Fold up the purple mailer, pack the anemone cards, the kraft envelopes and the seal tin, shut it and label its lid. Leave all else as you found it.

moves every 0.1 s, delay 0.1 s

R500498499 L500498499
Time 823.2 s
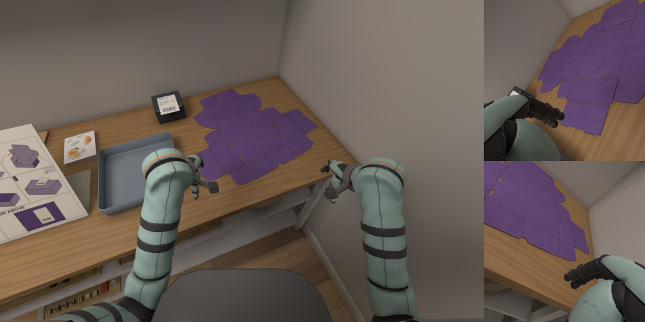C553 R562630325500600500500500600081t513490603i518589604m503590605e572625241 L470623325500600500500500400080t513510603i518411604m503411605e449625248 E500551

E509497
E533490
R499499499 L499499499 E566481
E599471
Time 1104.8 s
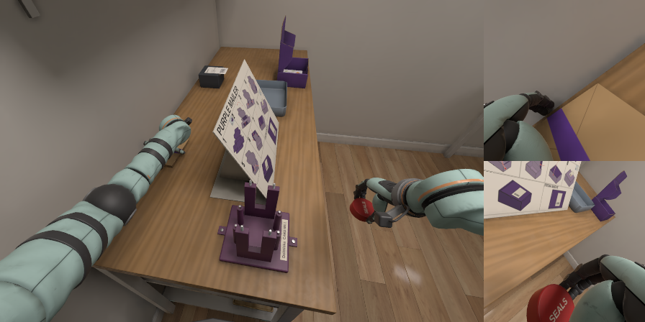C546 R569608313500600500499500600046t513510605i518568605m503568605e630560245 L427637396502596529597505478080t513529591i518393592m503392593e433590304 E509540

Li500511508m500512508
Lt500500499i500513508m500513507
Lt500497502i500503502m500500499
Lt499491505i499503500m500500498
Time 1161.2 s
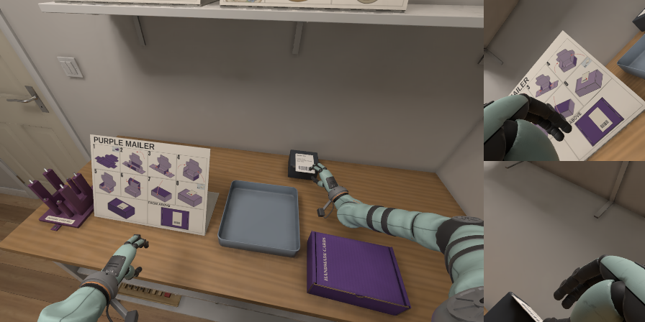C542 R570645393475553581484415551022t513522604i518557606m503557605e603592295 L439633307502591542495542410042t513488604i518434605m504434605e375591226 E483540

R498502501
hold
hold
R497498507t500502500i500497500m500498500
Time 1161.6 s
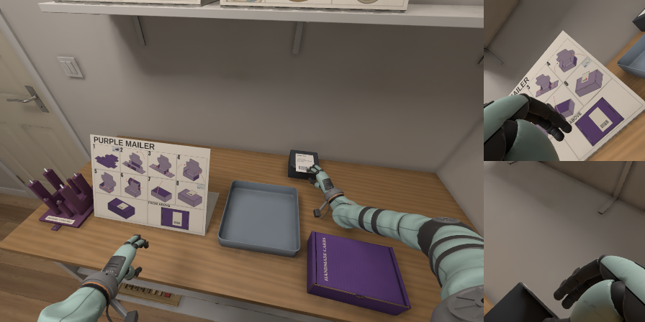C542 R569648394476553581485415551022t513522604i518557606m503557605e599595297 L439633307502591542495542410042t513488604i518434605m504434605e375591226 E483540

R494498516t500505499i500496499
R493499519500501500500t500502500i500498500m500498500
R494499517t500505499i500496499
R496498509t500499500i500501500
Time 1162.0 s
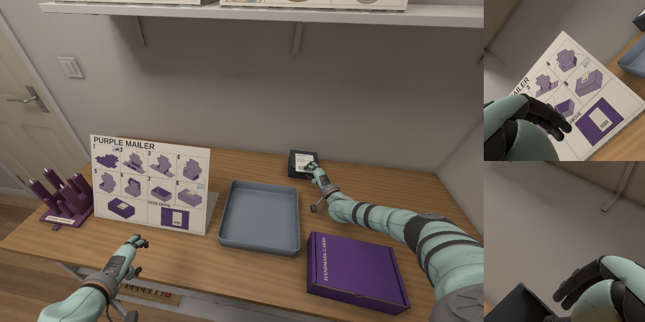C542 R567649400476553581485415551017t513525604i518554605m503555605e593597301 L439633307502591542495542410042t513488604i518434605m504434605e375591226 E483540

Ri500501500
Rt500498501
hold
Rt500505500i500496500m500496500
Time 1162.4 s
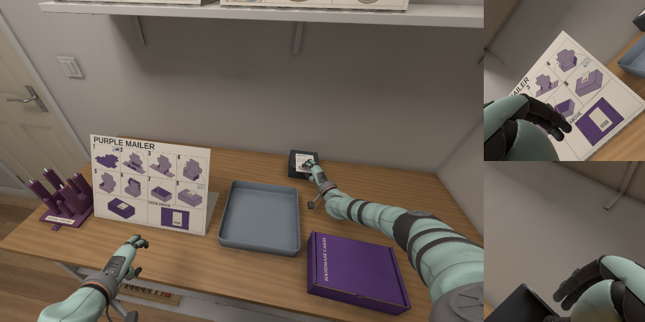C542 R567648403476553581485415551017t513525604i518554605m503555605e591597302 L439633307502591542495542410042t513488604i518434605m504434605e375591226 E483540

Rt501509499i501496500
Rt501509499m500496501
Rt501509498i500496500m500496500
R500498499t501508499i500496500m500495500
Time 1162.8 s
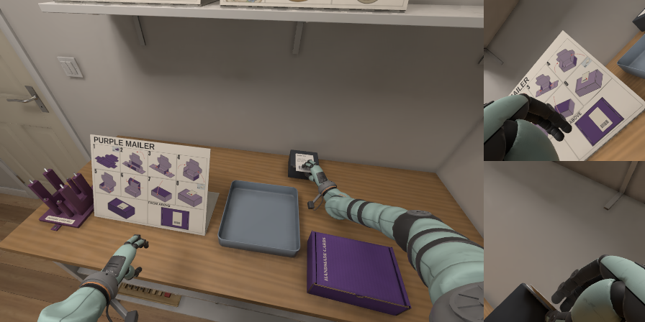C542 R567649403476553581485415551007t514532604i518551605m503551606e590597302 L439633307502591542495542410042t513488604i518434605m504434605e375591226 E483540

Rt501506499
Rt500505499i499496500
Rt500507497m500495498
Rt500509496m500494498
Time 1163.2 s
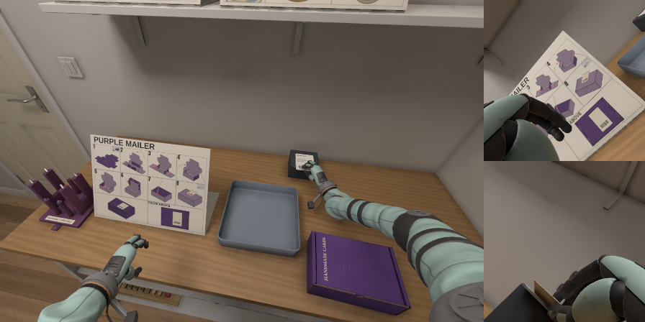C542 R567648403476553581485415551000t514537603i518549606m503548606e590597302 L439633307502591542495542410042t513488604i518434605m504434605e375591226 E483540

Rt501511495i499494499m501493497
Rt501513494i500494498m501492496
Rt501514493
Rt501515493i500494498
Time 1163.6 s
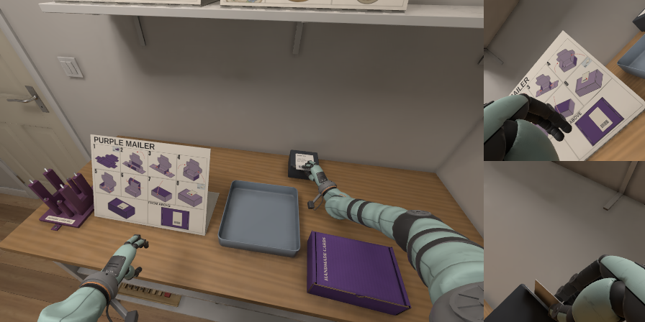C542 R567648403476553581485415551000t514538603i517548607m504547606e590597302 L439633307502591542495542410042t513488604i518434605m504434605e375591226 E483540

hold
hold
hold
R500496498
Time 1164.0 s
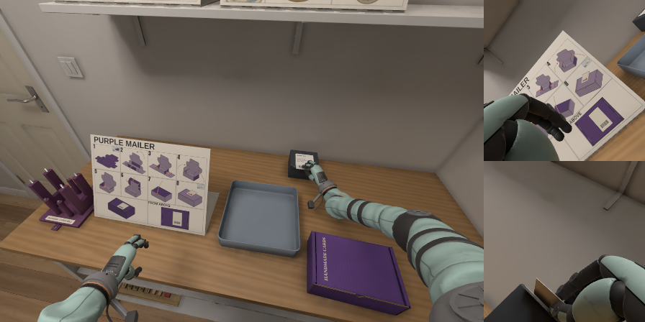C541 R567648403476553581485415551000t514539602i518549607m504547606e590597303 L439633307502591542495542410042t513488604i518434605m504434605e375591226 E483540

R500491498
R501487496
R501484494e514489498
R501481493t498498500m500494497e516487498
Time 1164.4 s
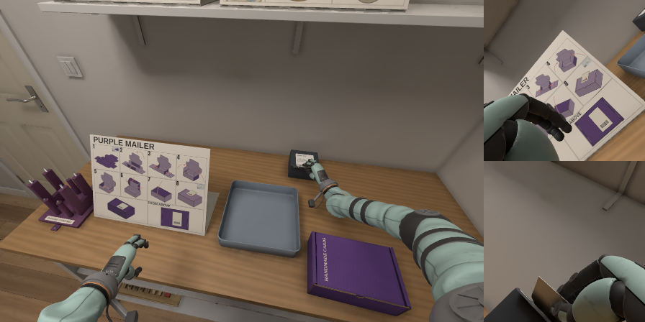C542 R567646402476553581485415551000t514541602i518549607m504546606e594595301 L439633307502591542495542409042t513488604i518434605m504434605e375591225 E483540

R501479493t498496501m500495498
R501479493t498496501m500497498
R502478493t498498501
R502478491t498502500m500498499
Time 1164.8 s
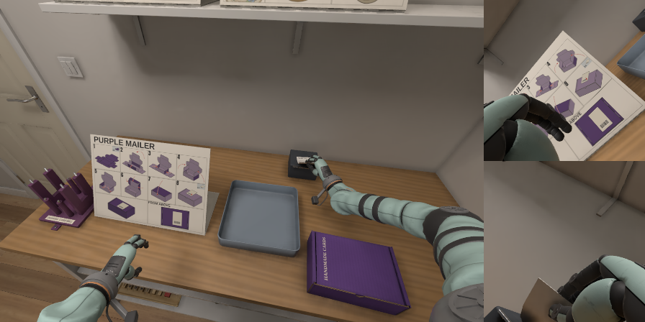C542 R567638400477554581485416551000t514536603i518547606m504544605e602589299 L439633307502591542495542410042t513488604i518434605m504434605e375591226 E483540

R503476489t499506499
R504474485
R505475481
R506477478
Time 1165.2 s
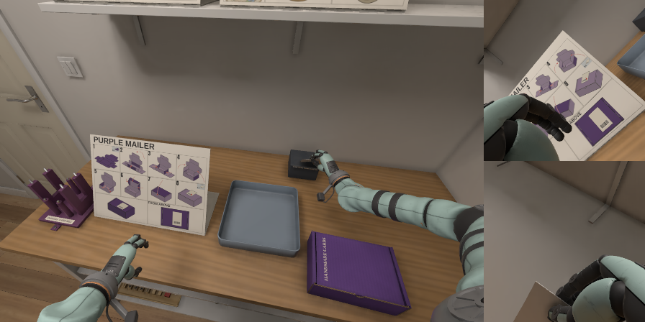C542 R569629396477554581485416552000t513536604i518546606m504544605e610582294 L439633307502591542495542410042t513488604i518434605m504434605e375591226 E483540

R507479474
R508483471
R509487469e515477486
R508489470
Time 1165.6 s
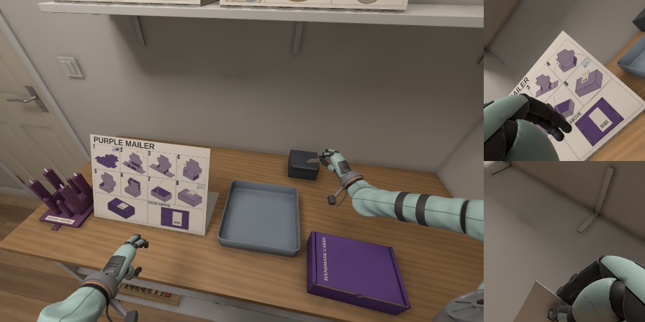C542 R572620384477554581485416552000t513536604i518546606m503544605e619573287 L439633307502591542495542410042t513488604i518434605m504434605e375591226 E483540

R507491474
R504495485
R501498495
R500498499
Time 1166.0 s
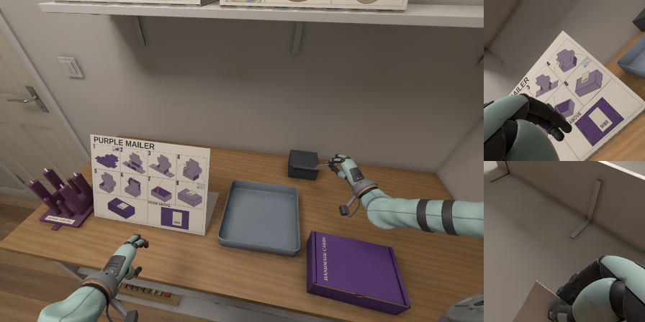C541 R575616375477554581485416551000t513536604i518546606m503544605e623565283 L438633307502591542495542410042t513488604i518434605m504434605e375591226 E483540

hold
B500500499
B498498492
B494495480
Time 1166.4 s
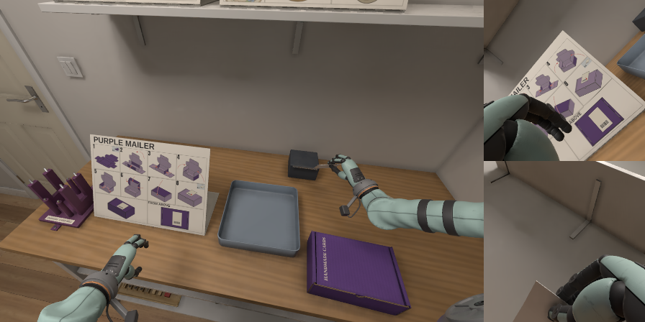C542 R575616374476553581485415551000t513536604i518546606m503544605e623565283 L439633307502591542495542410042t513488604i518434605m504434605e375591226 E483540

B489492465
B485489452
B482487442
B479485434
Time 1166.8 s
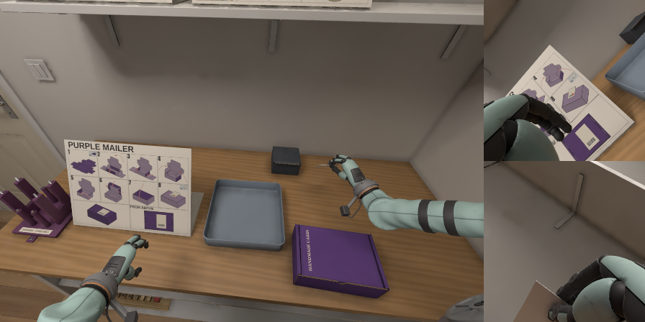C542 R576616374477553581485416551000t513536604i518546606m503544605e624565282 L439633306503591542495542410042t513488604i518434605m504434605e376591225 E483540

B477484430
B477484428
B478485430
B480486436
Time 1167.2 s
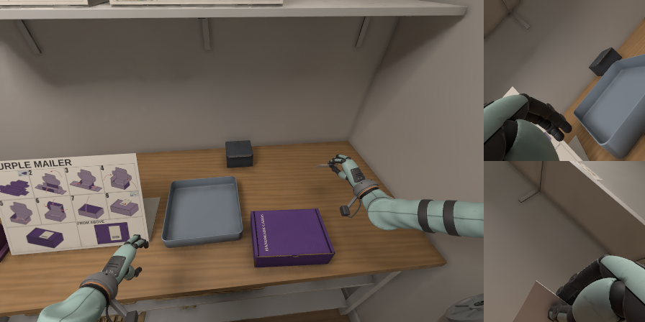C542 R575616374476553581485415551000t513536604i518546606m503544605e625565278 L438633307502591542495542410042t513488604i518434605m504434605e376591228 E483540

B483487444
B486490455
B490493468
B495496483
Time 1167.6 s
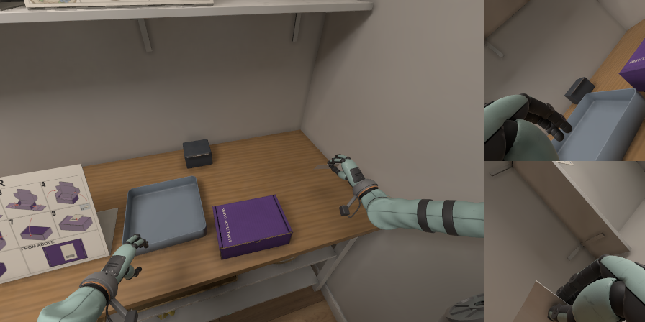C541 R574616374476553581485415551000t513536604i518546606m503544605e622565283 L438632307502591542495542410042t513488604i518434605m504434605e374591226 E483540

hold
hold
hold
hold
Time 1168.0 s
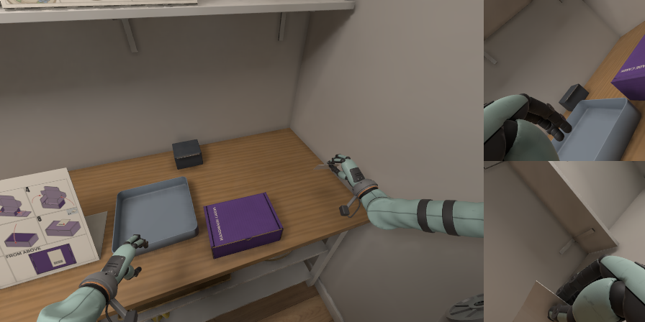C541 R575616374476553581485415551000t513536604i518546606m503544605e623565283 L438633307502591542495542410042t513488604i518434605m504434605e375591226 E483540

hold
hold
R484499492500496500500 L508497509497505501500
R467501486500493500500 L515495521494511502500
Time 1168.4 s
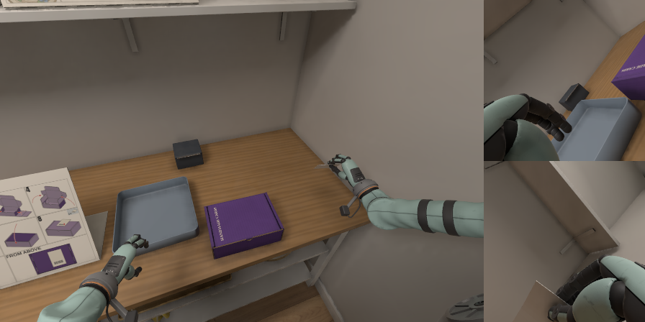C542 R575616374476553581485415551000t513536604i518546606m503544605e623565283 L438633307502591542495542410042t513488604i518434605m504434605e375591226 E483540

R459502484500492500500 L518494527493513503500
R455502484500490500500 L518493528493513503500
R455502482500489500500 L520493527492514502500e506477543
R455502480500490500500 L520493526492514502500e508473543
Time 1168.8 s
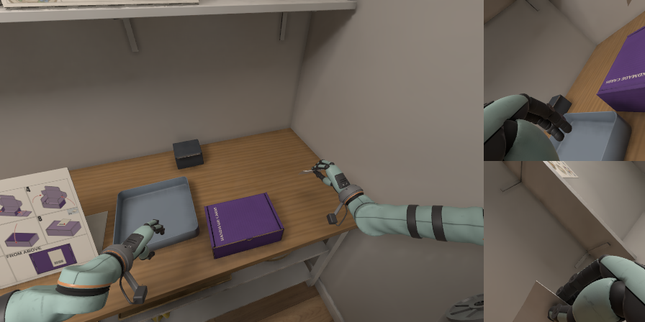C542 R558618368467553578479415549000t513536604i518546606m503544605e622570284 L446631318505594533477533408042t513488604i518434605m504434605e377586242 E483540

R455502480500490500500 L520493526493514502500
R455502481500489501500 L520493526493514503500
R455502482500489501500 L519493526492514503500
R455502482500490500500 L519493527492514502500
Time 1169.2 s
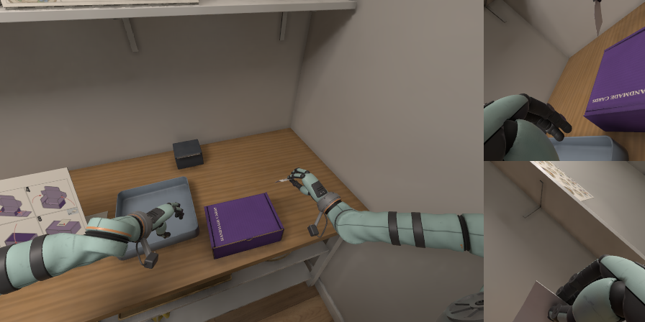C542 R538619360455553572472415545000t513536604i518546606m503544605e618577286 L455629329507598520457521412042t513488604i518434605m504434605e382575260 E483540

R455502481500490500500e485517511 L519493526493513502500
R456502481500490500500e484516512 L517493523494511502500
R458501483500490500500 L510494513496507501500
R463501484500491500500
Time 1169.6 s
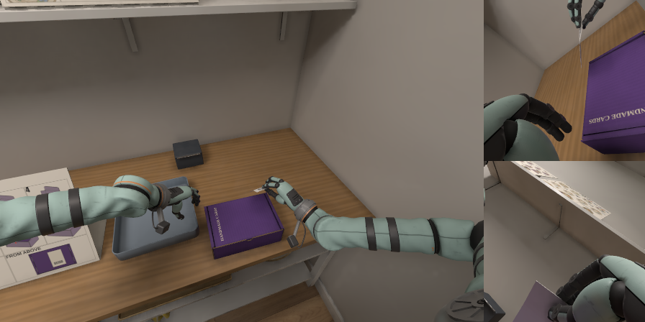C542 R518621352445553565466415541000t513536604i518546606m503544605e612585290 L464627341506600508440510421042t513488604i518434605m504434605e392562275 E483540

R478500489 L500498498
R492498495500498500500
hold
hold
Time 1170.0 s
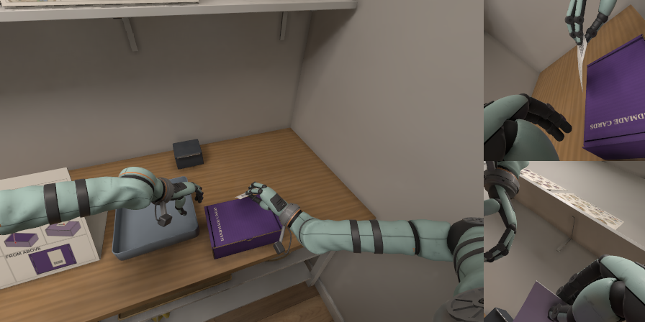C542 R508622348440553560463415538000t513536604i518546606m503544605e608589293 L465627342506600507438509422042t513488604i518434605m504434605e394560277 E483540

hold
hold
R500499499
R500499499
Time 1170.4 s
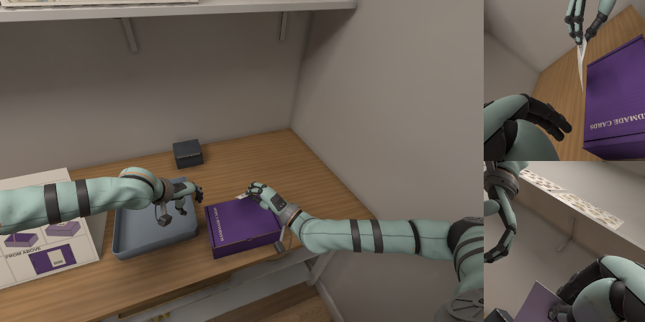C542 R508622348440553560463415538000t513536604i518546606m503544605e607589293 L465627342506600507438509422042t513488604i518434605m504434605e394560277 E483540

hold
hold
R500505497499505504500
R499511495498510508500
R499513493497511509500
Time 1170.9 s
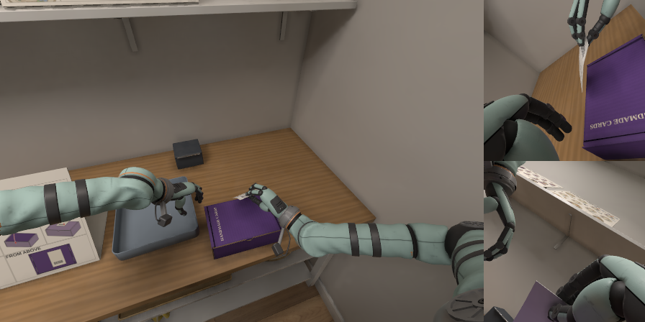C542 R508624348441551562468414541000t513536604i518546606m503544605e607591292 L465627342506600507438509422042t513488604i518434605m504434605e394560277 E483540

R499513493498510508500
R499512495499506505500
R500511496 L501499499
R501510494 L513501504500500501500
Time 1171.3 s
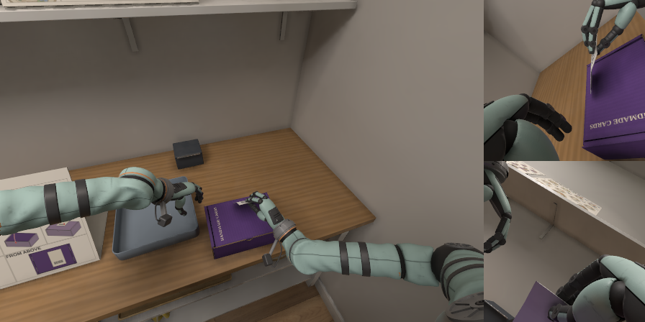C542 R508630346443547568482413546000t513536604i518546606m503544605e603601287 L465627342506600507438509422042t513488604i518434605m504434605e394561277 E483540

R502509492 L526503509499500501500
R503510491 L536505513498500502500
R503510490 L542506515498500502500
R503510491 L545505515499500501500
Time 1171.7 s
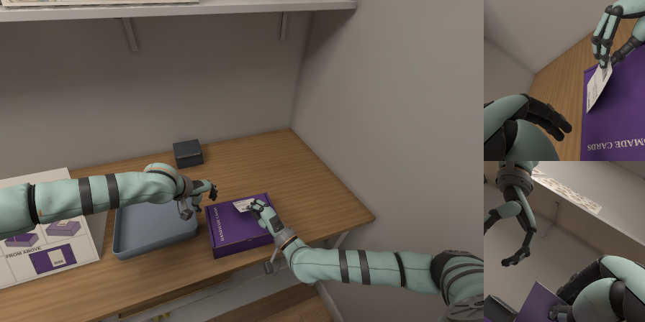C542 R509635343443547568482413546000t513536604i518546606m503544605e602604284 L477629346503600504438505422042t513488604i518434605m504434605e403562283 E483540

R502511492 L544505515499500502500e548505518
R501512492 L543506515499500502500e551504515
R501512493 L541508515499500501500
R501512494 L532516513499500501500
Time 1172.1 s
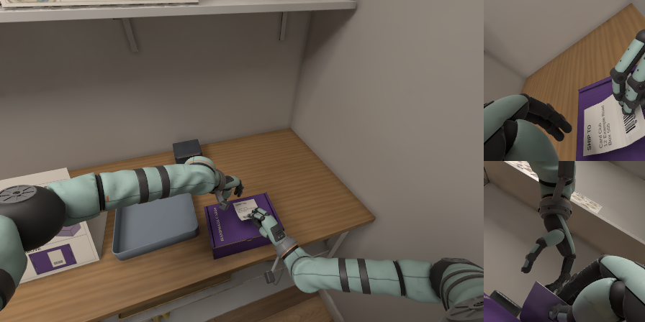C542 R509640340443547568482413546000t513536604i518546606m503544605e601606281 L496633353501600501437501422042t513488604i518434605m504434605e424565291 E483540

R500511495 L521524509
R499506497 L510525505
L502521502
L498516500
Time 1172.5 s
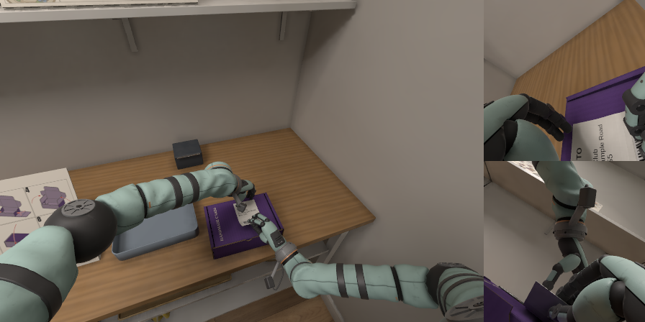C542 R510645339443547568482413546000t513536604i518546606m503544605e600608280 L504643357500600499437499422042t513488604i518434605m504434605e440573291 E483540

L499511498
L500501495
L501496491i500499500
L503496487
